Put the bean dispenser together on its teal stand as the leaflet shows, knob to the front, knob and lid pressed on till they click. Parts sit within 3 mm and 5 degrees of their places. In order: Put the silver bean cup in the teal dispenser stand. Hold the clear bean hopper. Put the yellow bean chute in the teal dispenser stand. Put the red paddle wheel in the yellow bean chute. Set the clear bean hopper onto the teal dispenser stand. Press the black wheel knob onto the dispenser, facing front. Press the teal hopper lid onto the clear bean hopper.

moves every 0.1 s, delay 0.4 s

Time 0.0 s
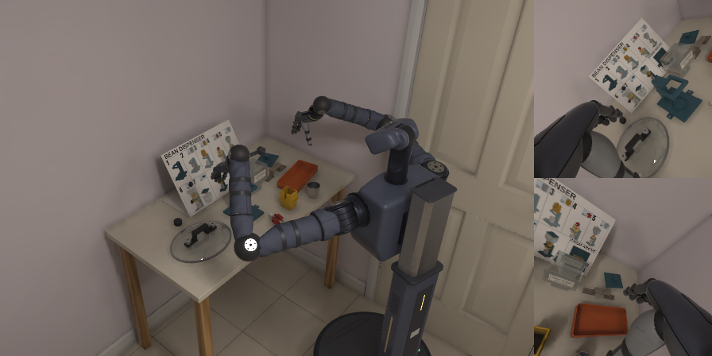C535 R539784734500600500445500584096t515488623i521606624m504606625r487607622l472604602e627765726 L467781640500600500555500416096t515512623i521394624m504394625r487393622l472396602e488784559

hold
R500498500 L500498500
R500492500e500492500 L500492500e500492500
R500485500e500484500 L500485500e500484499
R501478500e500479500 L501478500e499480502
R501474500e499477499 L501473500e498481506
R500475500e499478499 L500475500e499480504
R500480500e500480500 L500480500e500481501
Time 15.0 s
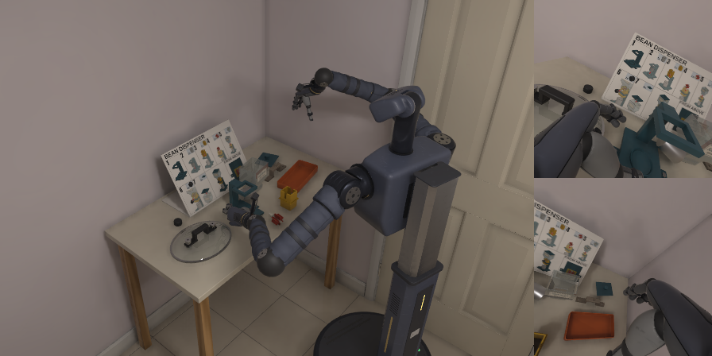C535 R539754734500600500445500584096t515488623i521606624m504606625r487607622l472604602e627735726 L474830668515547587599500483077t515499625i524408625m507407626r490460566l479461560e505786545

hold
hold
hold
B502500503
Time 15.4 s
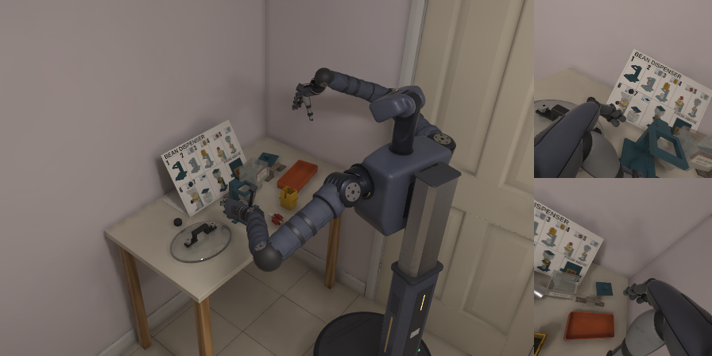C535 R539754734500600500445500584096t515488623i521606624m504606625r487607622l472604602e628735726 L473816664515547587598500483078t515499625i524407626m507407626r490460566l479461560e503776541

B508500514
L500500501 B517500531
R497501501 L498502501 B526501548
R495502501 L497503500 B533502560
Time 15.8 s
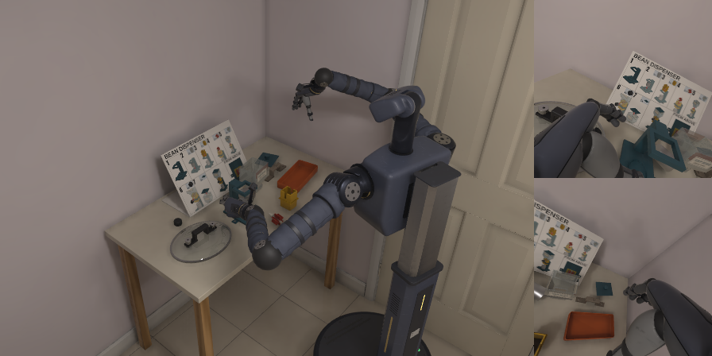C535 R539754734500600500445500584096t515488623i521606624m504606625r487607622l472604602e627735727 L473816664515547587599500483078t515499625i524407626m507407626r490460566l479461560e503776541

L497502499 B537502565
R498500499 B537502563
B534502558
B527501548
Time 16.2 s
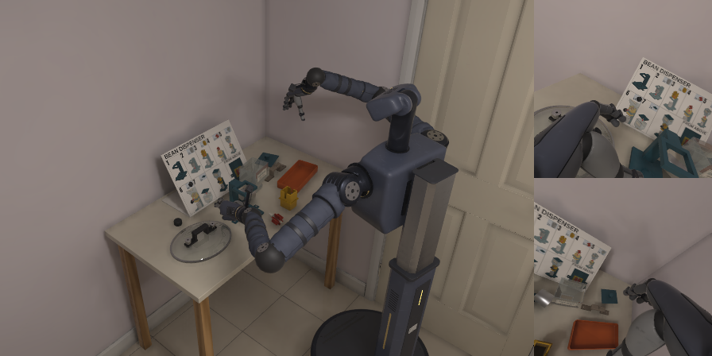C535 R521753732500600500437500577096t515488623i521606624m504606625r487607622l472604602e605735734 L463816654506547588600500493078t515499625i524407626m507407626r490460566l479461560e507776534

B518501531
R503499500 L502499500 B507500513
R505498501 L503498501
hold
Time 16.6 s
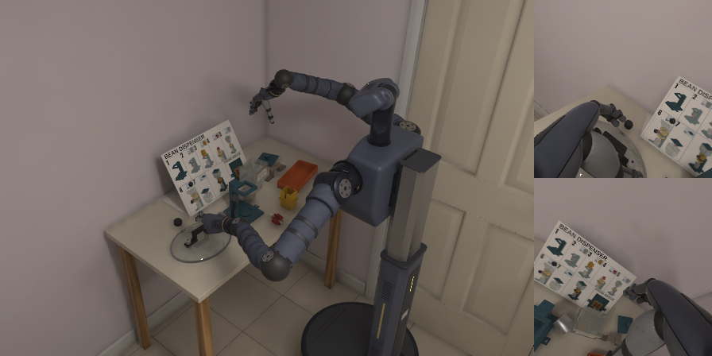C535 R489754723500600500423500564096t515488623i521606624m504606625r487607622l472604602e574735741 L447816636490547588599500512078t515499625i524407626m507407626r490460566l479461560e512776527

hold
hold
hold
hold
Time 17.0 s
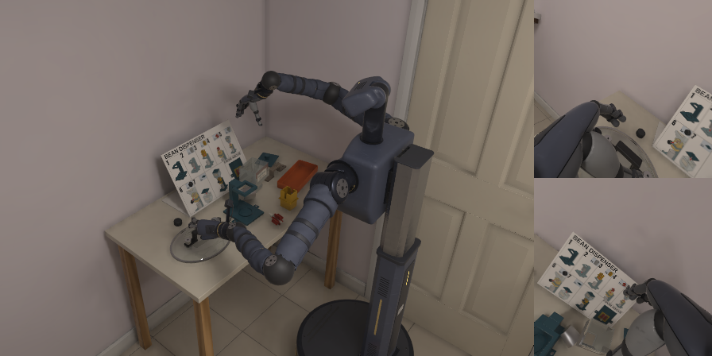C535 R483754720500600500421500561096t515488623i521606624m504606625r487607622l472604602e570735741 L444817632486547587599500515078t515499625i524407626m507407626r490460566l479461560e513776526

hold
hold
hold
hold
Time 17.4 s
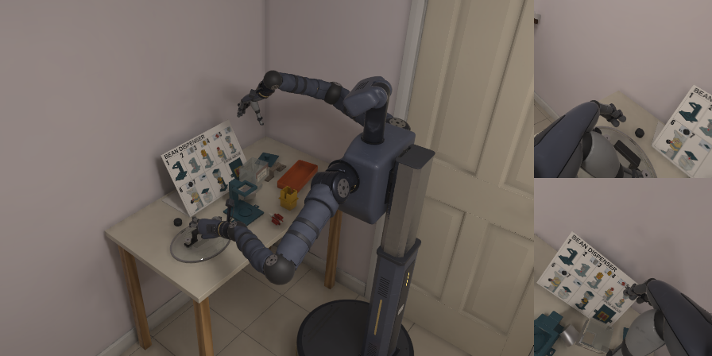C535 R484754721500600500421500562096t515488623i521606624m504606625r487607622l472604602e571735742 L444816633487547587599500515078t515499625i524407626m507407626r490460566l479461560e512776526

Rr500499500
Ri501500500m501500500r500480501l501492504
Ri502500500m502500500r501448487l503463506
Ri502500500r502437457l507439486
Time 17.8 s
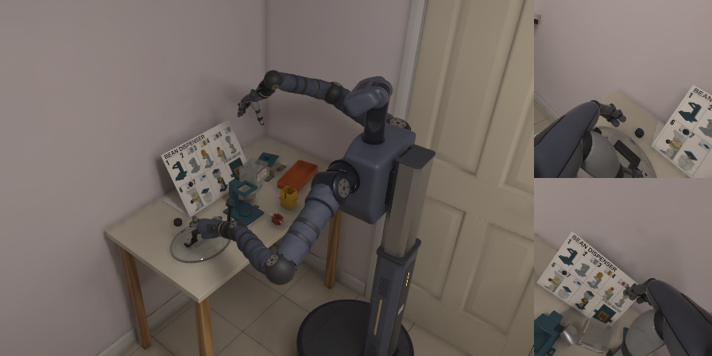C535 R484754721500600500421500562096t515488623i521606624m504606625r487607622l472604602e571735742 L444816633486547587599500515078t515499625i524407626m507407626r490460566l479461560e512776526

Rr502458447l506447460
Rr502486461l505473456
Rr501499487l501496474
Rr500500498l500500491
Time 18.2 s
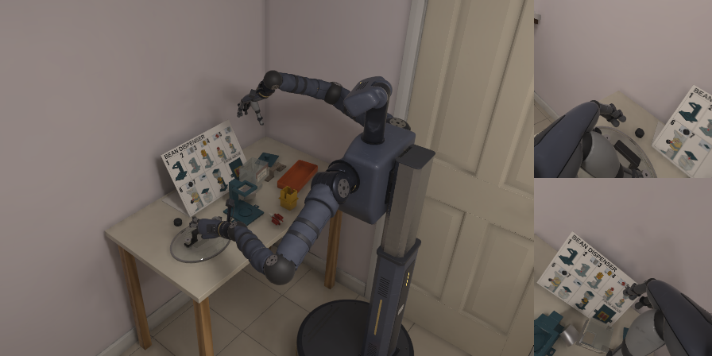C535 R484754721500600500421500562096t515488623i522605624m505606625r488568617l474579609e571735742 L444816632486547587599500515078t515499625i524407626m507407626r490460566l479461560e512776526

R500503501r500500498
R500517506501499499500r500501497l500500498
R500533511502499498500r500500498l500500498
R500545515503498498500r500500498
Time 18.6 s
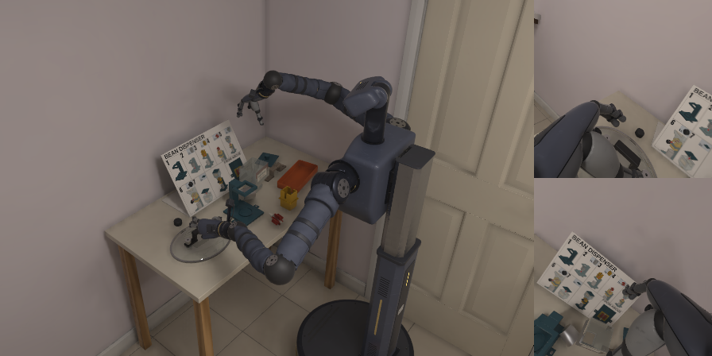C535 R484754721500600500421500562096t515488623i523606624m506606625r490540569l479539564e570735742 L444816632486547587599500515078t515499625i524407626m507407626r490460566l479461560e512776526

R501550517504497498500r500500499l500500498
R501552518505496497500e508524508
R500553517505497497500e508522506
R500553516505497497500e506522504
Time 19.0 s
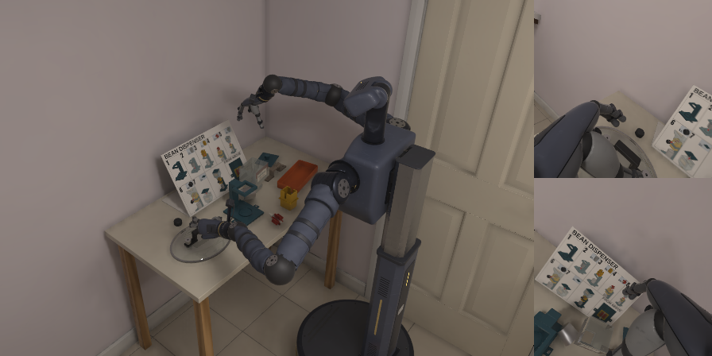C535 R484763724502600502420500561096t515488623i523606624m506606625r490540567l479539562e572742744 L444816632486547587599500515078t515499625i524407626m507407626r490460566l479461560e512776526

R500553516505497497500e506522503
R500553517504497497500
R501551516504497497500
R501548514504497498500
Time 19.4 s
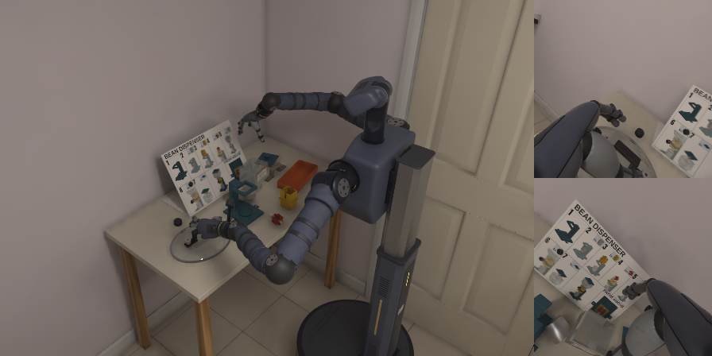C535 R484786731506599509418500557096t515488623i523606624m506606625r490540566l478539560e575752747 L444816632487547587599500515078t515499625i524407626m507407626r490460566l479461560e513776526

R501540510503498499500
R501524505
hold
hold
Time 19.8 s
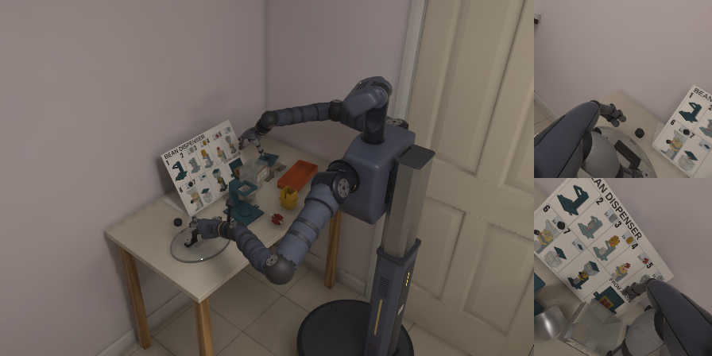C535 R485808739510598516415500553096t515488623i523606624m506606625r490540566l478539560e577762747 L444816632486547587599500515078t515499625i524407626m507407626r490460566l479461560e512776526

hold
hold
R501509503
R502518504
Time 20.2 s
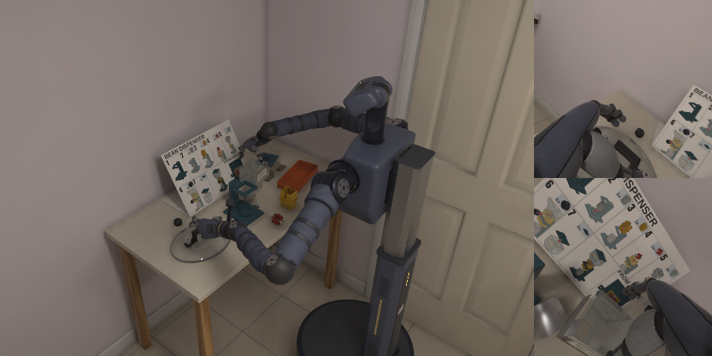C535 R485817741511598518414500552096t515488623i523606624m506606625r490540566l478539560e578765746 L444816632487547587599500515078t515499625i524407626m507407626r490460566l479461560e512776526

R503522504499500499500e503507500
R502519504e502505500
R502514503
R502510502
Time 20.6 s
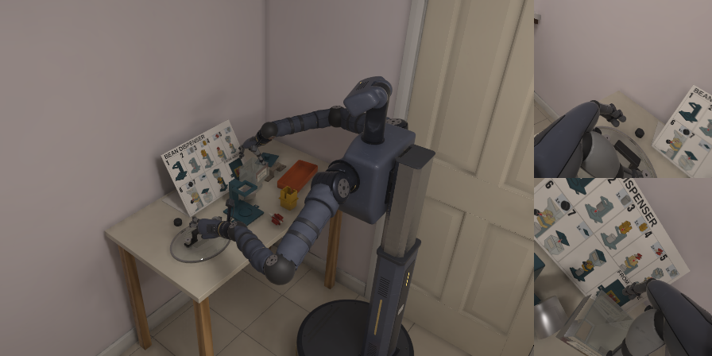C535 R485819741511598518414500552096t515488623i523606624m506606625r490540566l478539560e578767746 L444816632486547587599500515078t515499625i524407626m507407626r490460566l479461560e513776526

R501505501
hold
hold
Rt500504501i500493501m500496500
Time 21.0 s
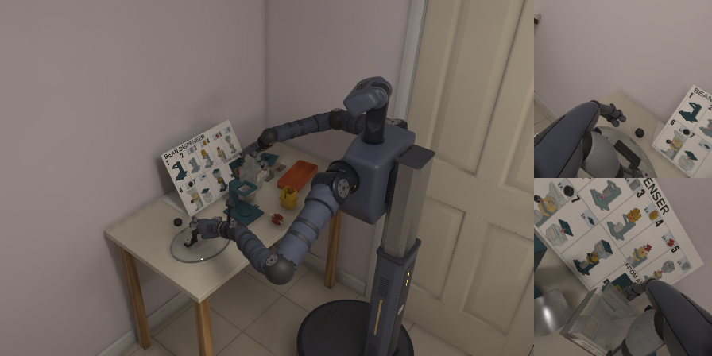C535 R486826743511598517414501552096t515488623i523606624m506606625r490540566l478539560e579769746 L444816632486547587599500515078t515499625i524407626m507407626r490460566l479461560e512776526

Ri500492501m500495500
Rt500504501i501493501m500495500
Rt500507500i501495500m500495500
Rt500506500i500495500m500495500
Rt500501500i500501500m500495500
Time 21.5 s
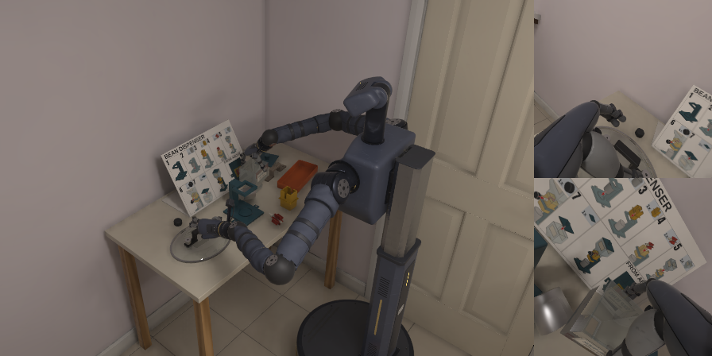C535 R486827743511598517414501552096t515491624i523600625m506603625r490540566l478539560e579769746 L444816632487547587599500515078t515499625i524407626m507407626r490460566l479461560e512776526

Ri500501500m500495500
Rt500507501i500496500m500499500
Rt500518502i499491501m500495500r500500498l501501498
Rt500527501i499488501m500491500r500500497l501500497
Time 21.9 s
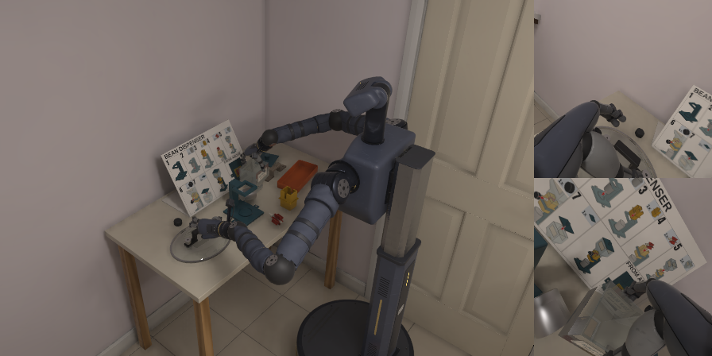C535 R486827743511598517414501552089t515494624i524597625m506598625r490540566l478539560e579769746 L444816632486547587599500515078t515499625i524407626m507407626r490460566l479461560e512776526

Rt500528501i499486502m500488500r500500497l501500497
Ri499485502m500487500r500500497l501500497
Rt501525501r500500497
Ri499485501r500500497l500500498
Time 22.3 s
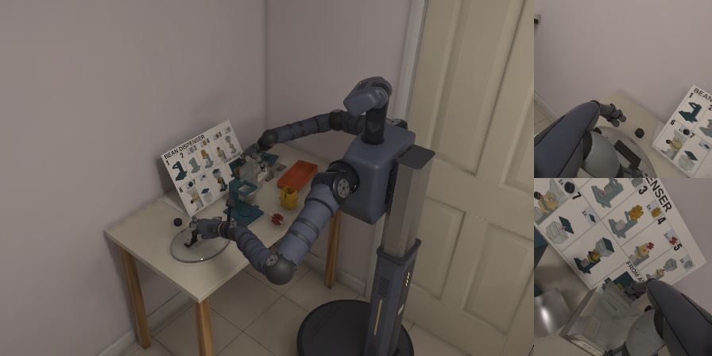C535 R486827743511598517414501552086t515497624i524597625m506597625r490540564l479539558e579769746 L444816632486547587599500515078t515499625i524407626m507407626r490460566l479461560e512776526

Rr500500497l500500498
R500498500 L501499502t500504500i500496500m500496500
R500489500r500501497l500501498 L508496514496502502500
R501478501500501500500 L515493527492504504500
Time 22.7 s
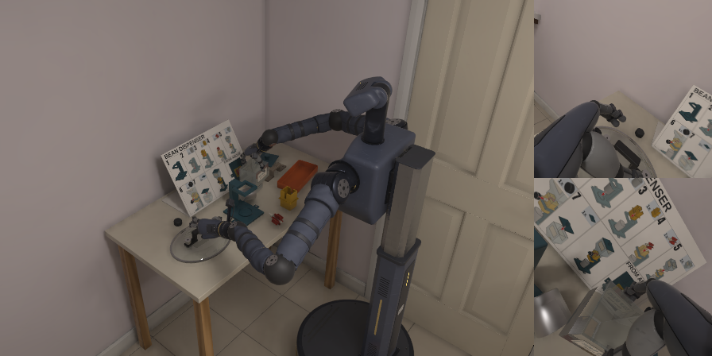C535 R486827743511598517414501552085t515497624i524597625m506597625r490540561l479539555e579769746 L444816632486547587599500515078t515499625i524407626m507407626r490460566l479461560e512776526

R504468507500503500500 L517491533488505505500
R507463514500506500500r499501499l500501499 L518491535485506506500
R512466523500510500500e508480509 L519490535484507507500
R517474531500515500500 L519491535484508507500
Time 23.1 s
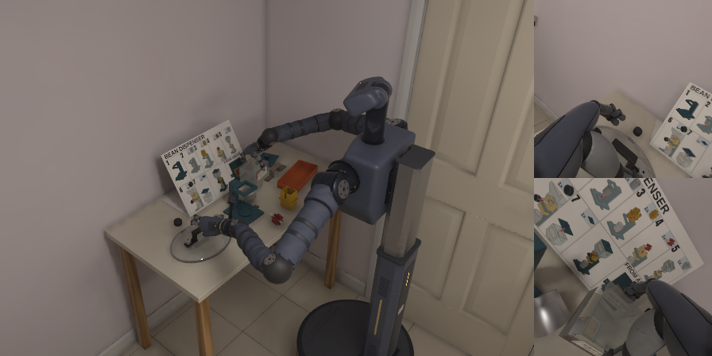C535 R486824743511598517414501552085t515497624i524596625m506597625r490540558l479540553e579768746 L446815636487550586599502513085t515503625i524403626m507403626r490460566l479461560e511776527

R520482537500517500500r500501499l500501499 L519491535484508507500
R521487539500518500500 L519491536484507507500
R522492540500518500500 L519491537484507507500
R522494541500517500500 L519492537484508507500e481517548
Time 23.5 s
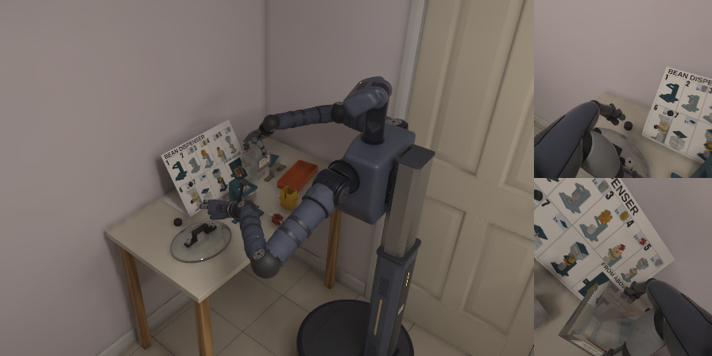C535 R490811750513598516421500561085t515497624i524596625m506597625r490541557l478541552e581761749 L454812651489566574599513503086t515504625i524403626m507403626r490460566l479461560e502780536

R522496541500517499500 L519494536484508507500e482512551
R521496540500517499500 L518495536484507507500e485510554
R520497537501512500500 L519495536484507507500
R518498532501506500500 L518496534485507506500
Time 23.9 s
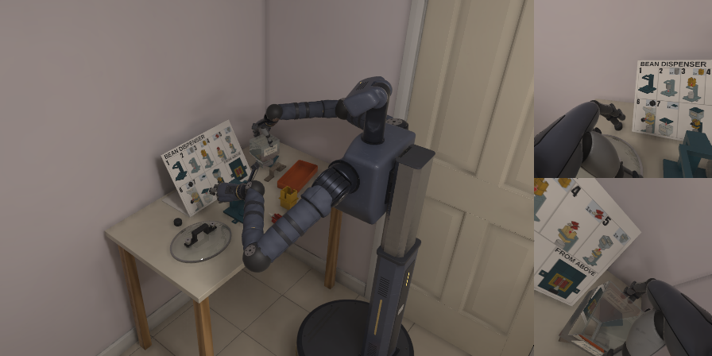C535 R500805769517598511442500582085t515497624i524596625m506597625r490542556l478542551e587759753 L463809668489583555596523485086t515504625i524403626m507403626r490460566l479461560e493791558

R511499519500503500500 L512498521491504504500
R504499506500501500500 L504499507
L500500499500500500500
hold
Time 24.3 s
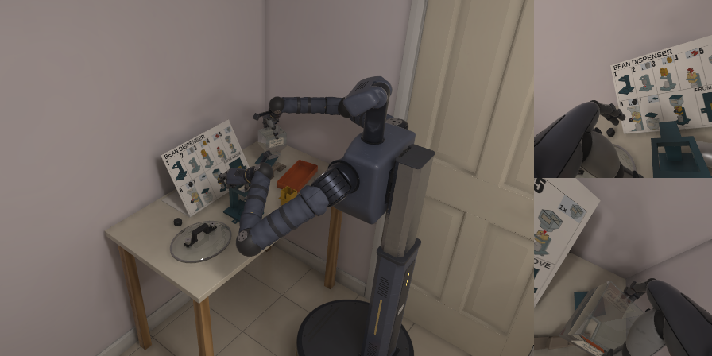C535 R509805785519598508458501591085t515497624i524596625m506597625r490542556l478542551e592758755 L471808682485592536591527469086t515504625i524403626m507403626r490460566l479461560e487795581

hold
hold
R501500501
L500499500
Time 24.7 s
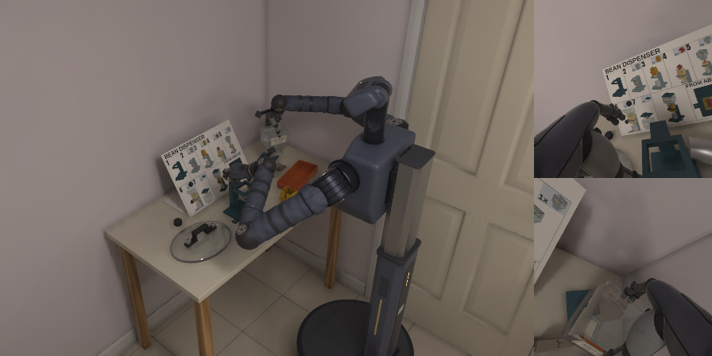C535 R510804786519598508459501591085t515497624i524596625m506597625r490542556l478542551e592758756 L472807684484593533591527468086t515504625i524403626m507403626r490460566l479461560e487795584

R500499500
L500500500
hold
hold
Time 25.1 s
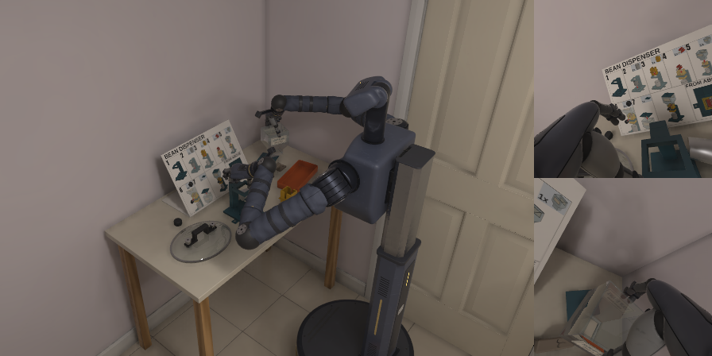C535 R510805787519598508459501591085t515497624i524596625m506597625r490542556l478542551e592758756 L472807684484593533591527468086t515504625i524403626m507403626r490460566l479461560e487795584

L508498513497502503500
L515497527493504506500
L518499534490505508500e498496546
L518502534488506510500
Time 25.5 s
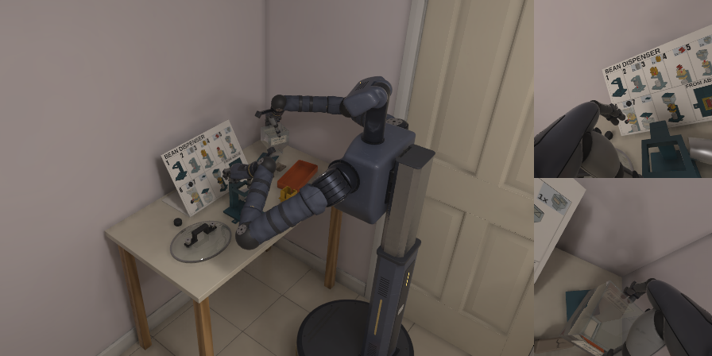C535 R510805787519598508459501591085t515497624i524596625m506597625r490542556l478542551e592758756 L472807685484593533591527468086t515504625i524403626m507403626r490460566l479461560e487795584

L518505532487506511500
L517509530487506511500
L516513529488507511500
L516517528488507511500
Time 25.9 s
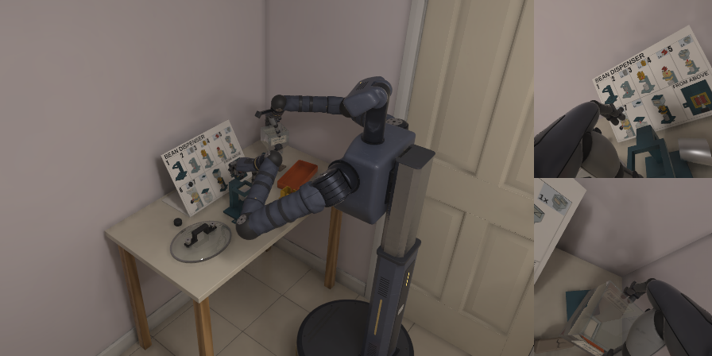C535 R510805787519598508459501591085t515497624i524596625m506597625r490542556l478542551e592758756 L478807697476594522585532457086t515503625i524403626m507403626r490460566l479461560e487794602

L515521526487507511500e510495531
L514524523487507511500
L512526521488507511500
L512528520488506511500
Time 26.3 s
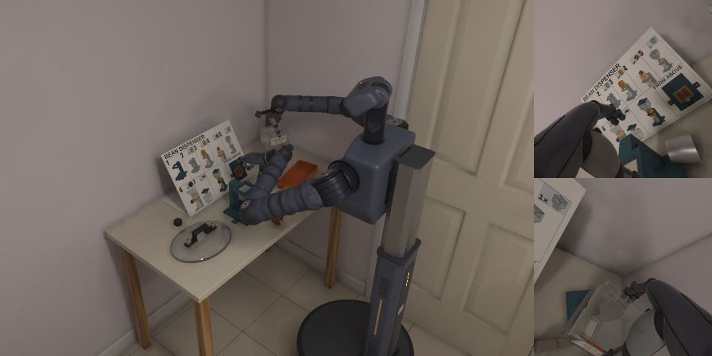C535 R510804787519598508459501591085t515497624i524596625m506597625r490542556l478542551e592758756 L484812708464593509576535445086t515503625i524403626m507403626r490460566l479461560e489793615

L511528520488506511500
L511529519488507510500
L507532516491506508500
L503531511494503505500e515504513
